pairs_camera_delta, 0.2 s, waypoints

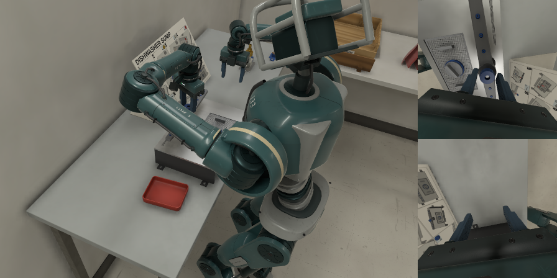R 99 -263 1410, -6 72 69, 92 31 -25, 68. L -74 -119 1201, -5 71 70, -71 -52 48, 41. Base. Camera 913, 6 -72 -69

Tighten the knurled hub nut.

R: position x=+0 y=+0 z=+0 | L: position x=+1 y=+0 z=+0 rotation rx=+1.8 ry=-22.3 rz=-21.5 | base forward=+0 left=+0 turn_left=+0.0
